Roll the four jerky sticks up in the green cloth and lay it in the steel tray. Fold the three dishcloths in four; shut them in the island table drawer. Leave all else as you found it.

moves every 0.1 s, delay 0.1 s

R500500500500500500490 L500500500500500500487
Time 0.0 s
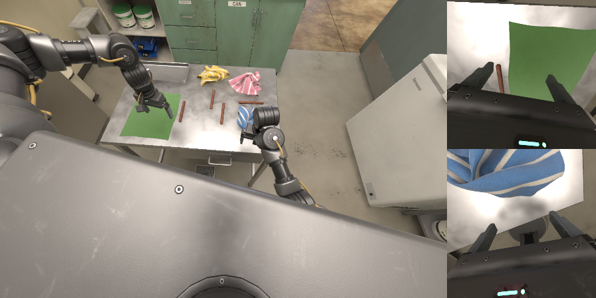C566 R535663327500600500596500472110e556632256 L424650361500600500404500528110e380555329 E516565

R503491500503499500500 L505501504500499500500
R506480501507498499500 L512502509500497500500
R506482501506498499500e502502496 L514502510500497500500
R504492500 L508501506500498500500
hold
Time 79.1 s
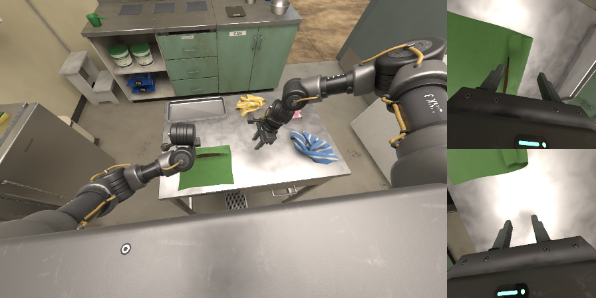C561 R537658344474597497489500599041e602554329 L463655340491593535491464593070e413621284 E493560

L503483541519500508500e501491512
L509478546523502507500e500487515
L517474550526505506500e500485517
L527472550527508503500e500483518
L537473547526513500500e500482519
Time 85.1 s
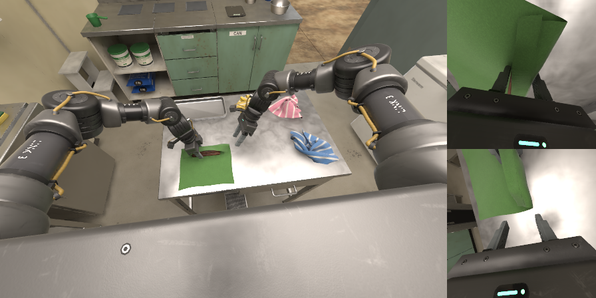C561 R514657348460588472490526596056e583560334 L471671340526596498489505599044e407574315 E493560

L500499500500500500497
hold
hold
hold
hold
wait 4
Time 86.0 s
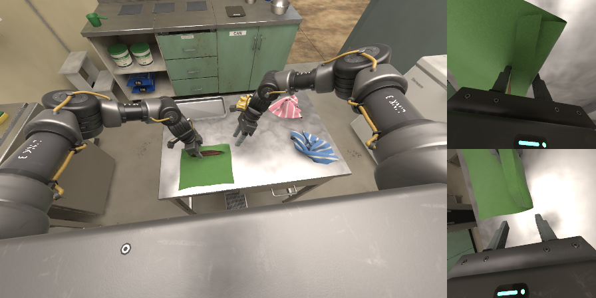C561 R514657348460588472490526596056e583560335 L471671340526596498489505599044e407574315 E493560

hold
hold
hold
hold
hold
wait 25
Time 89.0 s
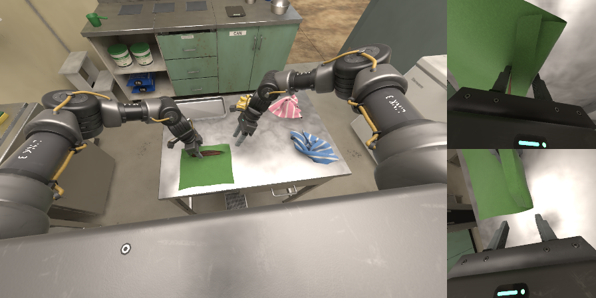C561 R514657348460588472490526596056e583560335 L471671340526596498489505599044e407574315 E493560

hold
hold
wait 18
R496499499499500499500 L500499500505500500500
R492498499 L500497500510500501500
R489497499499499499500 L500497500513500501500
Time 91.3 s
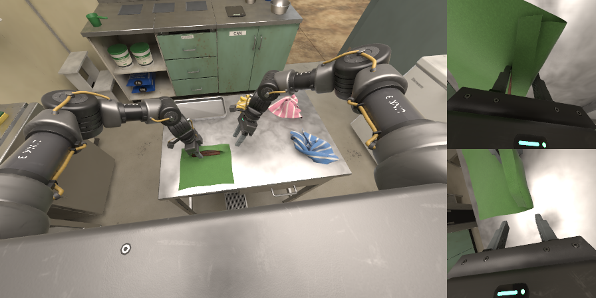C561 R513656348461588471490527596056e581560335 L471671340526597502489501599043e405574314 E493560

R490497499498499499500 L499496501514500501500
R490497498498500498500 L499497500514500502497e492499497
R490498499498500498500 L500496501513500502500
R490498499 L501496501513500501500
R490498499498500499500 L500497501513500501500
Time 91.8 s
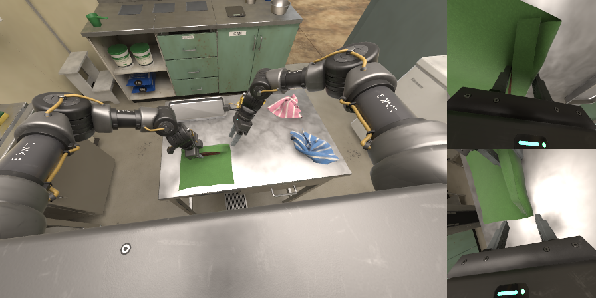C561 R508656348463588469490530595056e575559336 L471670341523594524490477597043e401574312 E493560

R489497498498500499500 L500497500513500501500
R489497498498499498500 L500496500514500501500
R490498499 L500496500514500502500
R490498498498500499500 L500497500514501502500
R491498499498500499500 L500497500513501501500e496506496
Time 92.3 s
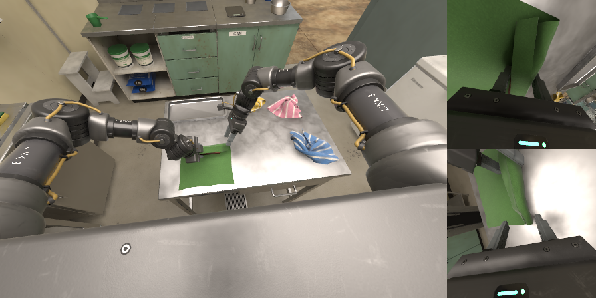C561 R503654347466587466490533594056e569559337 L471668341521586546491455589043e399578310 E493560

R490498498498499498500 L500498500513500501500
R490498499 L501496501513500501500
R489498498499500499500 L500497500513500501500
R490498499498500499500 L500497500514500501500
R490498499498499498500 L501497500514500501500e509504502
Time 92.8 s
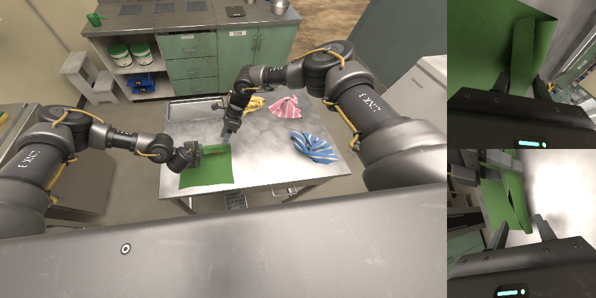C561 R497653347468587463490536593056e562559337 L471667341520574564492436576043e398581309 E493560

R490498499498499498500 L501496500514500501500e519502507
R490497499 L500496500513500501500e528501510
R491498498499500499500 L501496501512500501500e524514503
R492498498499500499500 L502496502511500501500e513533489
R492498499498500499500 L500497501511500501500e509545479
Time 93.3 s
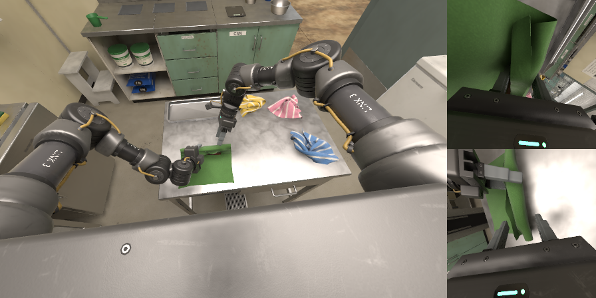C561 R492652346470587460490539592056e554559336 L472665341518559579495421560043e406588309 E493560

R490497499498500499500 L498496501513499500500e513544479
R491498498 L498496501512499500500e515535483
L500497501508500500500
hold
hold
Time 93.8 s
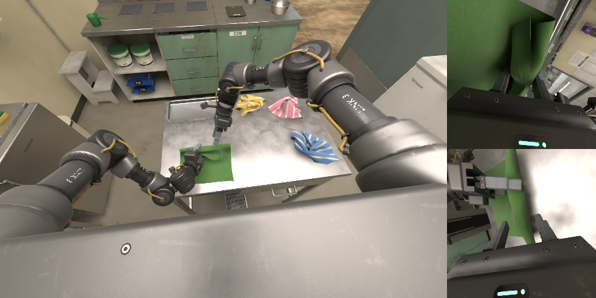C561 R489651346471586458491541591056e551559336 L471664341517546587496412547043e411600303 E493560

R500500500
R499500500
hold
hold
hold
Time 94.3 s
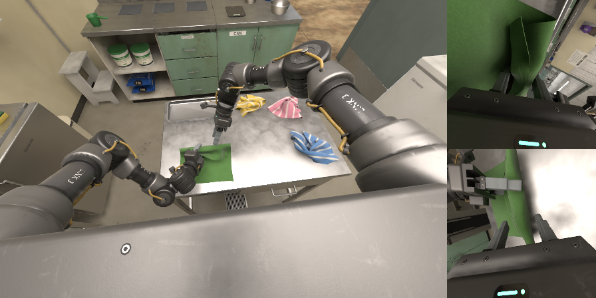C561 R489651346471586458491541591056e551559336 L471664342517545587495412547043e411601303 E493560

hold
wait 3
L500500500
hold
hold
hold
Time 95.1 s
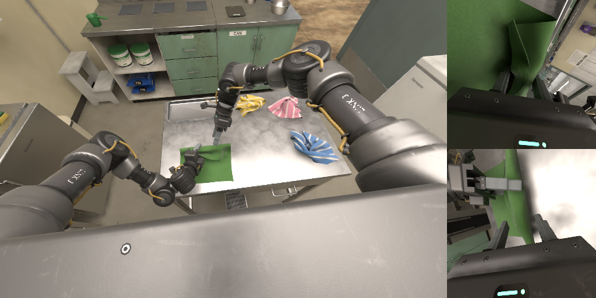C561 R489652346471586458491541591056e551559336 L471664342517545587495412547043e411601303 E493560

hold
hold
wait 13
R496509493500499499500
R491517487500499499503
R489521485
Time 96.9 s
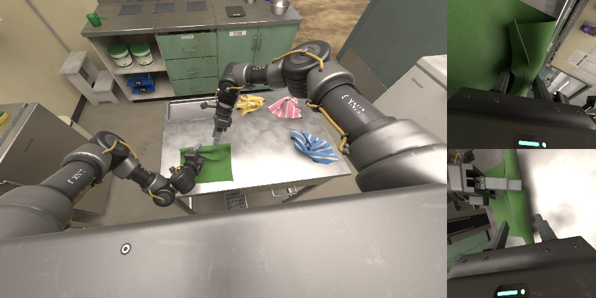C561 R488654344472586458490541591056e548561335 L471664342517545587495412547043e411601303 E493560

R491519488
R493519490
R495517492
R495516493
R495514494
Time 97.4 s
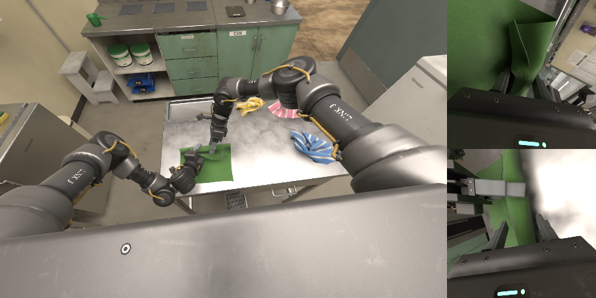C561 R484663339472586458490541591059e545568333 L471664342517545587495412547043e411601303 E493560

R496512495
R498508497
hold
R500501499
hold
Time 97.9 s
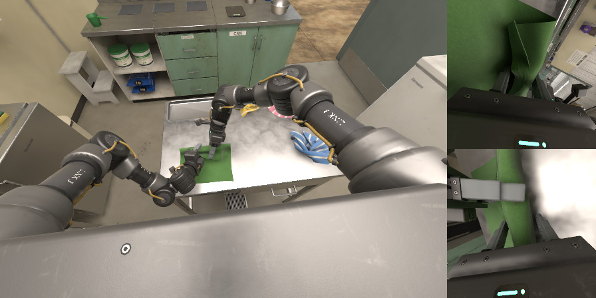C561 R483668337472586458490541591059e544571332 L471664342517545587495412547043e411601303 E493560

R500500500500500500497
hold
R500500500500500500497
R500500500500500500497
hold
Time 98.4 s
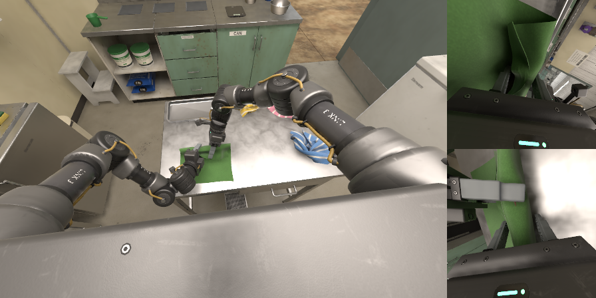C561 R483668337472586458490541591053e544571332 L471664342517545587495412547043e411601303 E493560

R500500499500500500497
hold
R500499500500500500497
hold
R501500500500500500497
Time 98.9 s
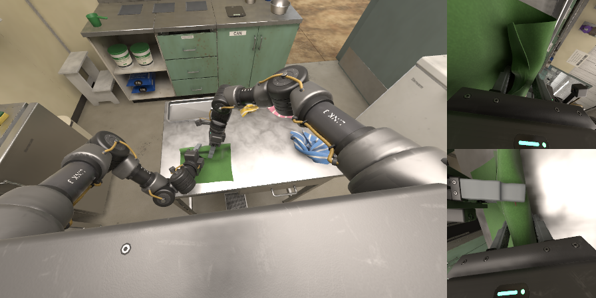C561 R483668337472586458490541591047e544571332 L471664342517545587495412547043e411601303 E493560

hold
R500500500500500500497
hold
R500499499500500500497
hold
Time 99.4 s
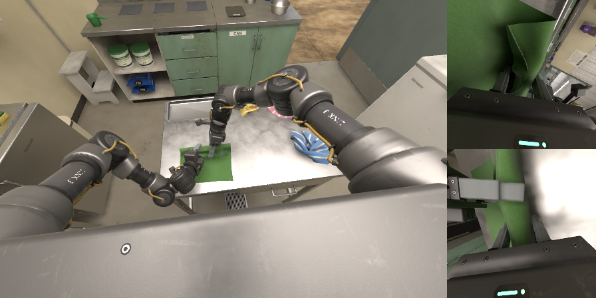C561 R483668337472587458490541591039e544571332 L471664341517546587495412547043e411601303 E493560

R500499499500500500497
hold
R499500499499499500497
hold
R499500498500500500497
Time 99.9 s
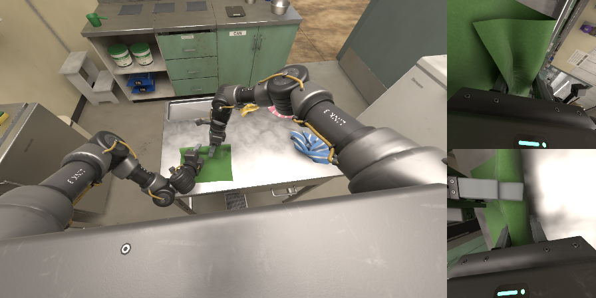C561 R483668337473587458490541591034e543571332 L471664341517546587495412547043e411601303 E493560

R499499498500500501500
R498499498499499501497
hold
R498500498499499500497
hold
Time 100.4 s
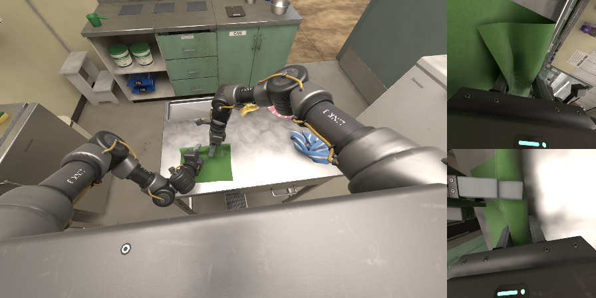C561 R483668337473587458491541591030e543571332 L471664341517546587495412547044e411601303 E493560

R498500498500500501497
hold
R499499497499499501497
hold
hold
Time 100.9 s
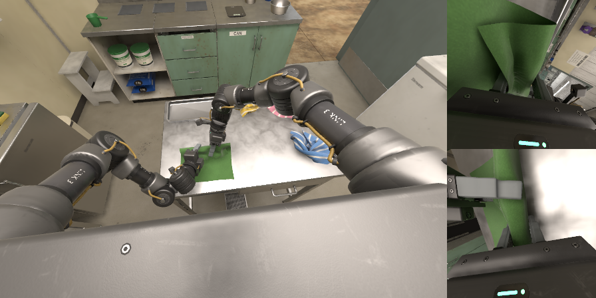C561 R483668337473587459491541591029e544571333 L471664341517546587495412547043e411601303 E493560

R497499498
hold
R498499498499499501497
hold
hold
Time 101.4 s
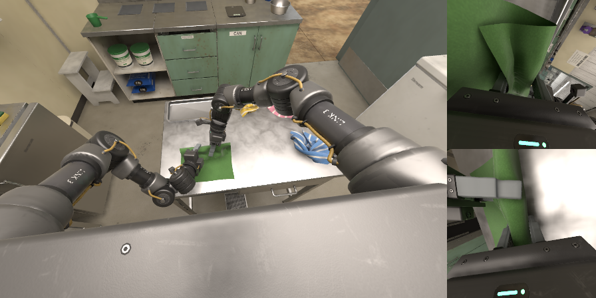C561 R483668338473587458491541591029e543571332 L471664341517546587495412547043e411601303 E493560

hold
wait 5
L503499501
L504499502501500500510e499505496
L504498502e497507493
L503497501501500499511e496507493
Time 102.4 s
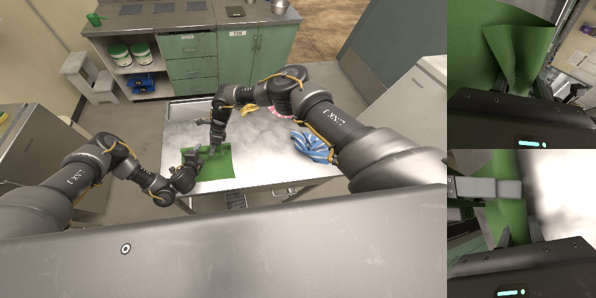C561 R483668337473587458491541591029e543571332 L471664342517545587495412547050e410602301 E493560

R498500498 L500497497500500499500e494505494
R500500499500500501497 L498495493498500499500e491505493
L497492487497500500500e483513483
L496489481497500500503e476525468
L493487476497500499500e472535452
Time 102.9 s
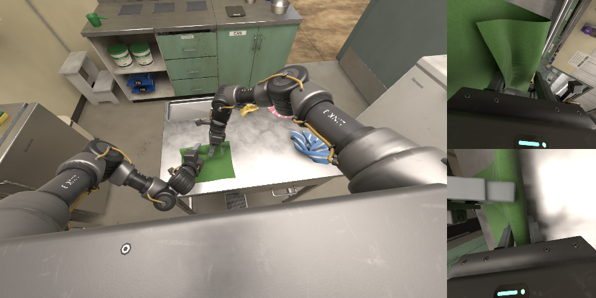C561 R483668337472586458490541591027e543571332 L471661337517549586495414550058e403608294 E493560

R499499500500500500497 L491485476497500499500e474536446
L493489484e485524460
L497495494
hold
hold
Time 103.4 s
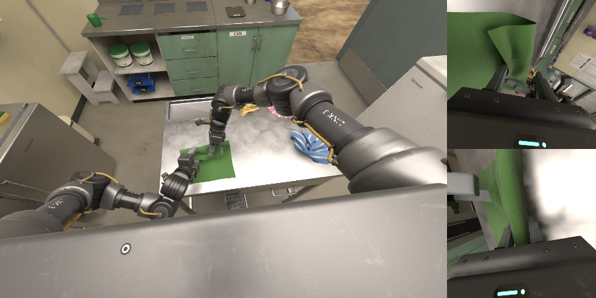C561 R483668337472586458490541591026e543571332 L468657331517551584494415552058e396617279 E493560

hold
hold
hold
L500500499
L501500499
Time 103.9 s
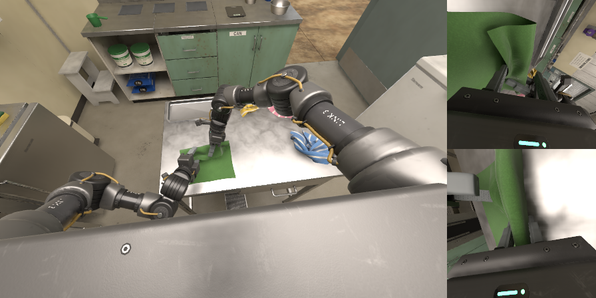C561 R483668337472586458490541591027e543571332 L468657331518551584494415552058e396617279 E493560

hold
hold
hold
R501501500505500500500 L496498500495500499500e489495499
R501501501510500501500e516493505 L492496501490501498500e476485501
R500501501512500502500 L491494502488501498500e468474507
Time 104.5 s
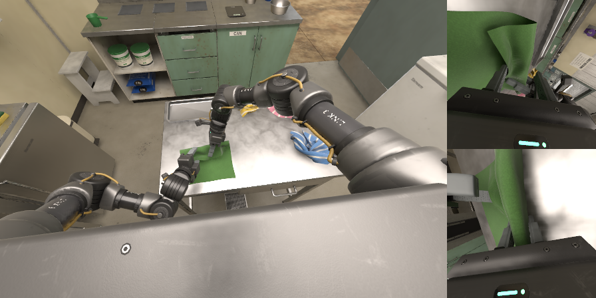C561 R483668337472588462490537592027e546570333 L468656330518554582493417556058e392615279 E493560

R500500501512500502500 L492494501489501498500
R500500501510500502500 L495496501490501498500
R500500501509500501500 L495498500491501498500e470465509
R500500501508500501500 L496498500492501498500e477470508
R500499501507500501500 L496499499492501499500e484478506
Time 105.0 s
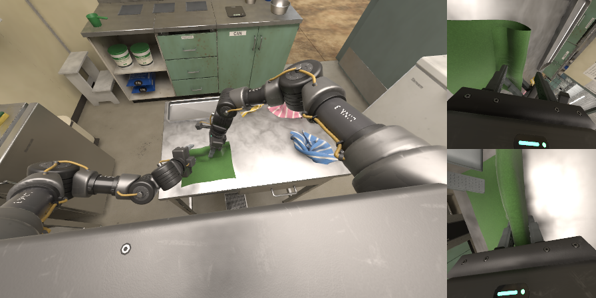C561 R483669337470593478489519598027e552568335 L464654332521567572492428569058e378600284 E493560

R500500500507500502497 L496500499492501499500e492484507
R500500500508500502500 L494500500491501499500e499486511
R500501500509500501500 L494501501490501499500e505487514
R500501501511500501500 L494501503488500499500e508486518
R500501501512500501497 L495502503486500499500
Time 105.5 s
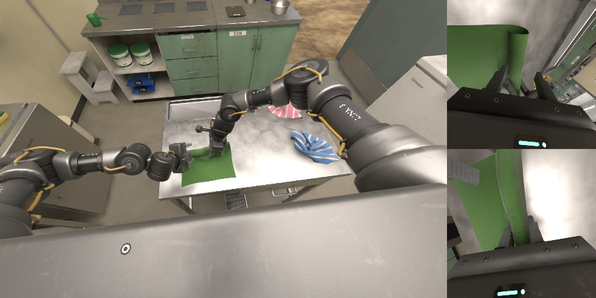C561 R482669338469595492489505599026e555568335 L462654332523576561491439579058e378593289 E493560

R500501501513500502500 L495501504486500499500
R501501501513500502500 L496501504486500499500
R500501500513500502500 L496501503486500500500
R500501500513500501500 L496500503486500500500
R500501500513500501500 L497500504486499499500
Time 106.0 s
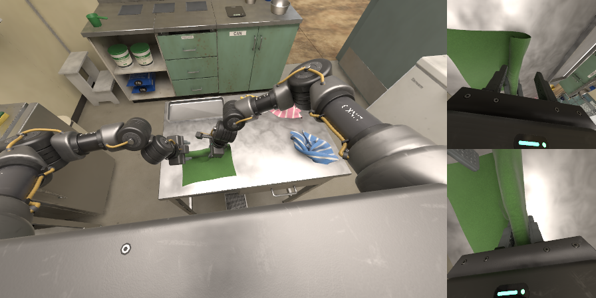C561 R483669338466593513489482598026e557569335 L460654334525588542490459591058e381585297 E493560

R500501501513500502500e499504499 L497499504486499499500
R500501501513500502500 L498500504487500499500e507485512
R500500501513500502500 L499499504487500500500e508484513
R500500501509500501500 L499500504487500500500e510487512
R500500501504500500510 L499500502488500500500e510491510
